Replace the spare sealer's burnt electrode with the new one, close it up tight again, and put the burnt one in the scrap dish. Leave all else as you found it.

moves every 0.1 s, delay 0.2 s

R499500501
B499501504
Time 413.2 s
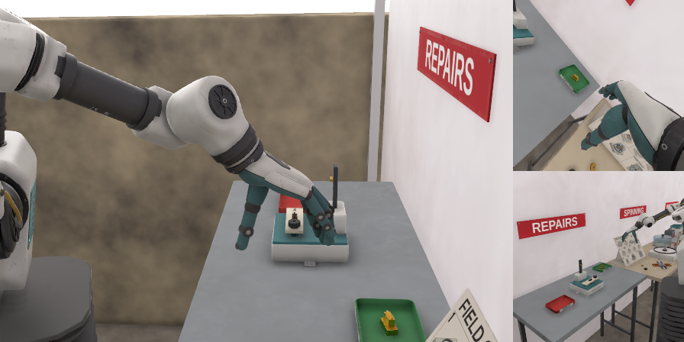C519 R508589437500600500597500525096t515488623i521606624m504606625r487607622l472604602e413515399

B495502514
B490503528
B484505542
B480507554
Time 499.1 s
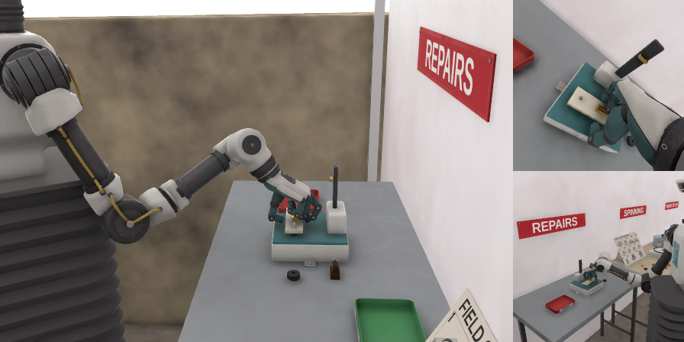C519 R520636559500600502600500491031t515515607i516579608m506544568r490542558l478541552e427621536

R498486499r500499505l501499504
R496477496r500500502
R493472491499500500500
R490472487l500500501
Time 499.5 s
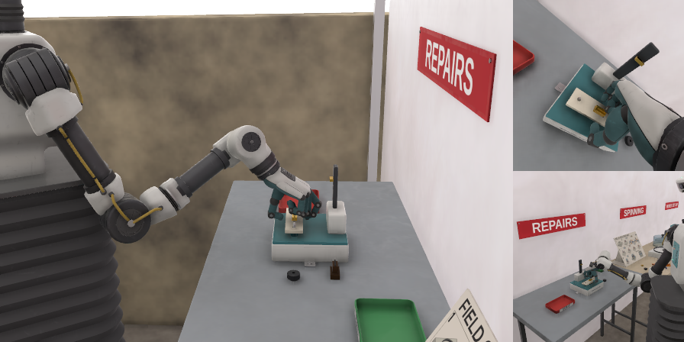C519 R520634559500600502600500491031t516515607i516578607m506544574r490540565l478539558e428621536

R489479487499500501500
R492488492
hold
R499499501499500500500
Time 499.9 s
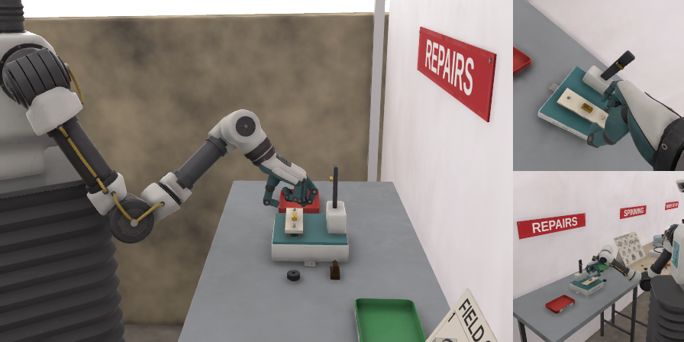C519 R517624554500600501600500491031t516515607i516578607m506544574r490540566l478539559e430620533

hold
hold
hold
Ri500501501
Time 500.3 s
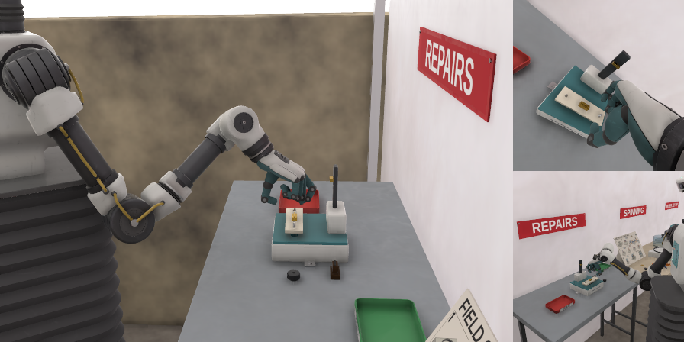C519 R517623554500600500600500491031t516515607i516578607m506544574r490540566l478539560e430620533

Rt501497506i500505509m500500508
Rt503489514i502515516m499507528
Rt501480515i504523515m499533546
Rt497477509i505521507m500557541
Rt499483503i506511502m501550523
Rt499492500i504504500m501534505
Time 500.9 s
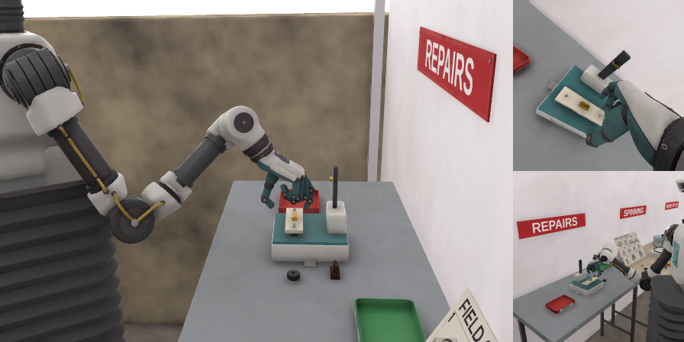C519 R517623554500600500600500491052t518505620i517594623m505550602r490540566l478539560e430620533

Rt499497500m501514500
hold
hold
R500503485500501500500t500511501i500489501m500488500
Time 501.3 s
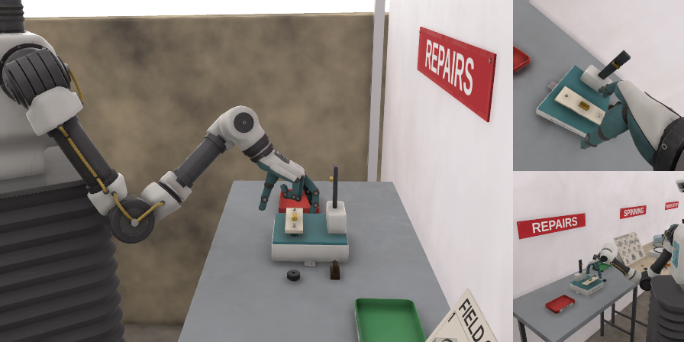C519 R517623554500600500600500491096t516489623i523606624m506604625r490540566l478539560e430620533

R500506468500503500500t500512501i500487501m500488500
R500509451500504500500t500515501i500488500m500488500
R500510445500504500500t500512500i500490499m500488500
R501513442500505500500t500513500i500489500m500488500
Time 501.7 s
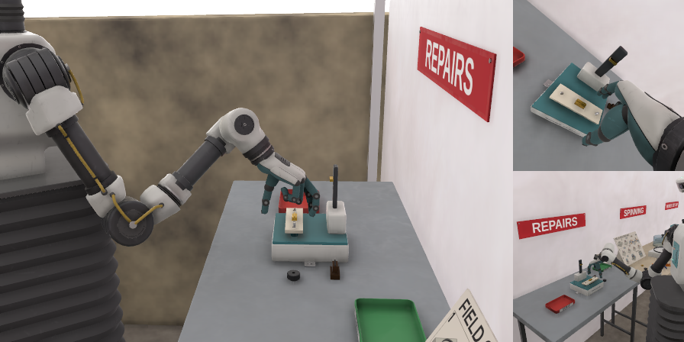C519 R517624548500600500599500490085t515496624i523596626m506597625r490540566l478539560e430620526

R500517445500505500500t500506500i500489500m500488500
R500524456500504500500t500505500i500495500m500495500
R500528469500503500500t500504500i500497500m500496500
R500521485
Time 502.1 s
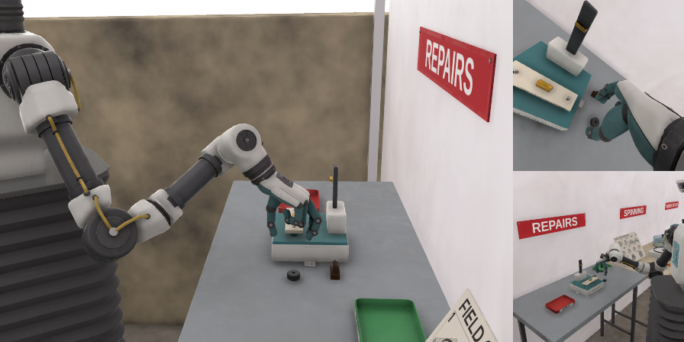C519 R517629527500600500599500484057t515510624i523583625m506583625r490540566l478539560e428613495

R499510494
R499501500500500499500t500504500i500497500m500497500
Rt500501500i500499500m500500499
Rm500501500
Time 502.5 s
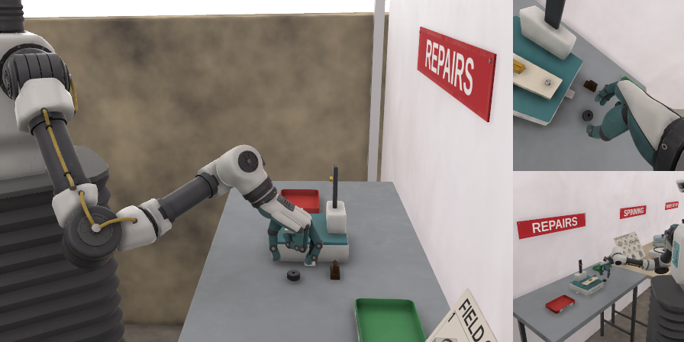C519 R517637519499600500598501481051t515514624i523580625m506579625r490540566l478539560e425609484

R500500501t500499500m500501500
Rt500499500
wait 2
R500507501t500505500i500495500m500495500
R500513501
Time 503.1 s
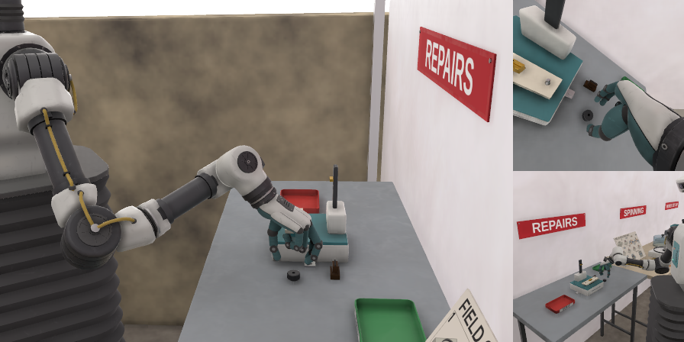C519 R517637519500600500598500481049t515515624i523579625m506579625r490540566l478539560e424609484

R500518501t500505500m500495500
R500518501t500504500i500495500m500495500
R500518501t500504500i501495500m500495500
R501516500t500504500i500495500m500495500
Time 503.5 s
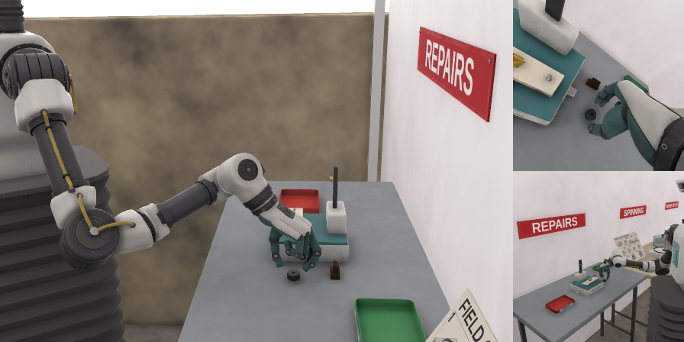C519 R517642519500600500598500481039t515519624i523574625m506574625r490540566l478539560e423611486

R500511500t500504500i500495500m500495500
Rt500504500i500495500m500495500
Rt500505500i500495500m500495500
Rt500505500i500495500m500495500
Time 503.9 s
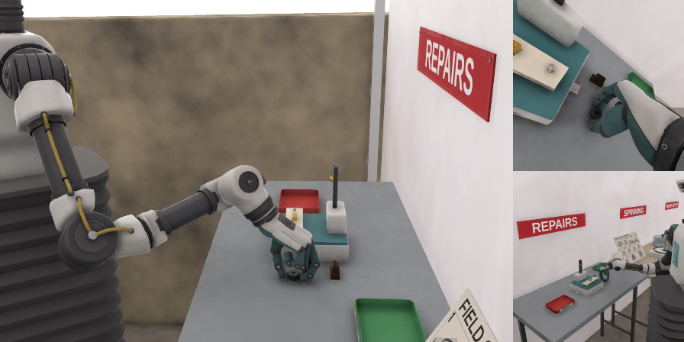C519 R518647519500600500598500481029t515524625i523568625m506568625r490540566l478539560e421613489

R500500501t500505500i500495500m500495500
Rt500501500i500495500m500499500
Rt500505499i500498499m500498499
Rt501512497i499496499m500495498r500500498l501500498
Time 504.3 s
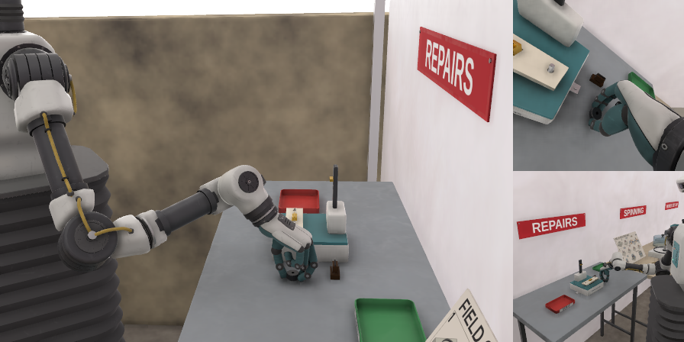C519 R517647519500600500598500481022t515526625i524563626m506563626r490540566l478539560e421613489

Rt502519494i499494497m500492496r500500497
Rt502519494i499492497l501500497
Rt502519495i499491497m499490496r500500497l501500497
R499498501t501517495i498490497r500500497
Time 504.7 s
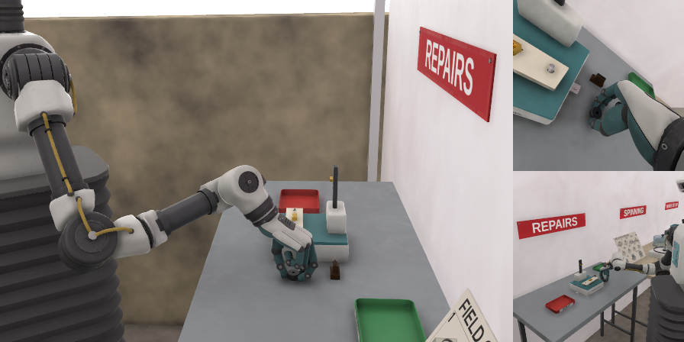C519 R518647519500600500598500481019t515528624i524562625m507563625r490540564l479539558e421613489

R499494501l500500498
R500484506m500491497r500500497l500500498
R501472515500498500500
R502462527500496500500t502518495r500501497l500501498
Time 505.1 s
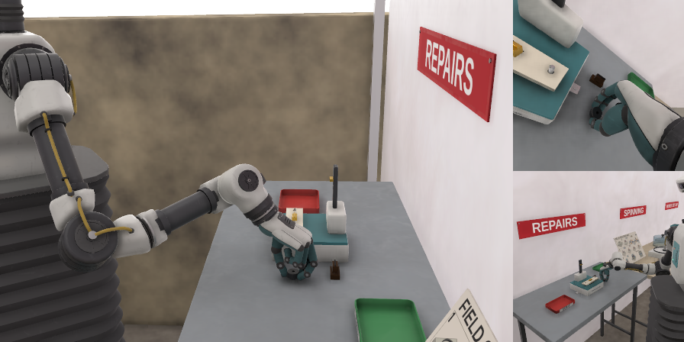C519 R517646519500600500598500481019t515528624i524562625m506563625r490540561l479539555e421613489

R503459536499494500500
R503460542499494500500
R504461545500493500500r499501498l500501498
R503471543500493501500
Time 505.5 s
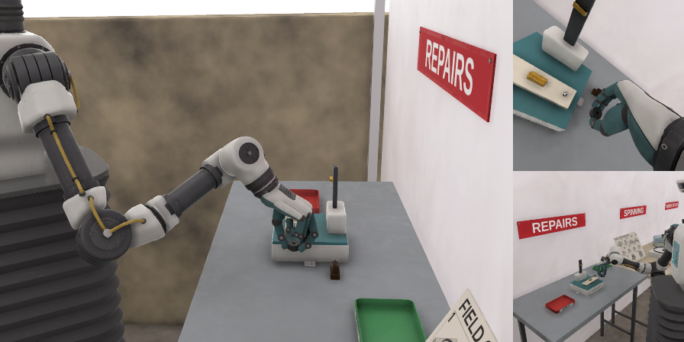C519 R519632529500600500599500487019t515528624i524562625m506563626r490541558l479540553e427614496

R503487538500494500500
R501502527500496500500r500502499l500501499
R500509514500498500500
R500507504
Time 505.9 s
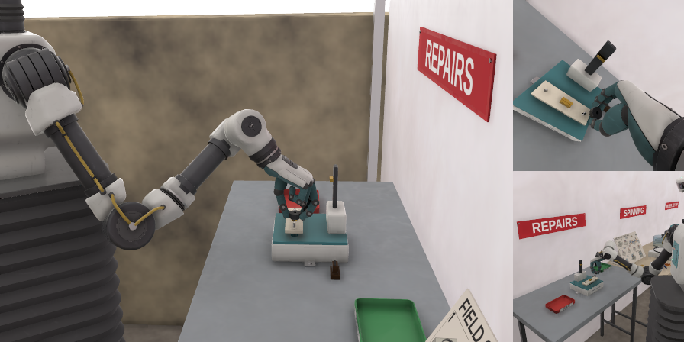C519 R520623544500600500600500495019t515528624i524562625m506563626r490541556l478541551e434617517

hold
hold
hold
hold
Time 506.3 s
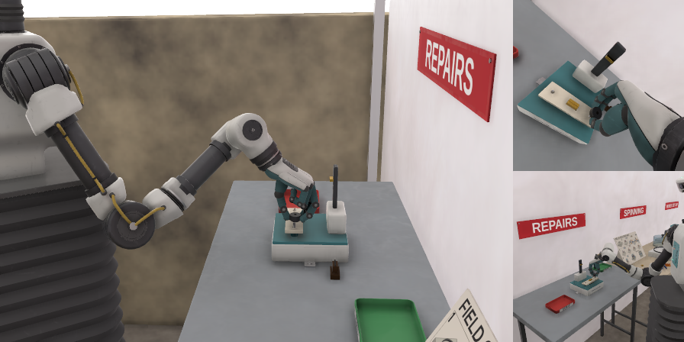C519 R520625546500600500600500496019t515528624i524562625m506563626r490543556l478542551e433618521

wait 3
R498500500
R497501501
R497501501499499499500
R498501501
R499502500
R499503500
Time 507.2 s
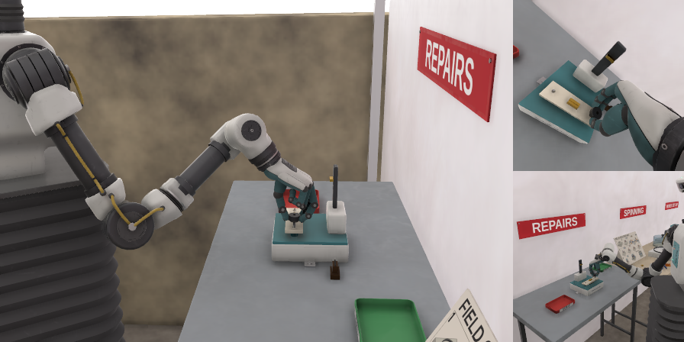C519 R520626546500600500600500496019t515528624i524562625m506563626r490543556l478542551e432619521

R499503500t503518495m499490496
R499503501
R499503501
R499503501
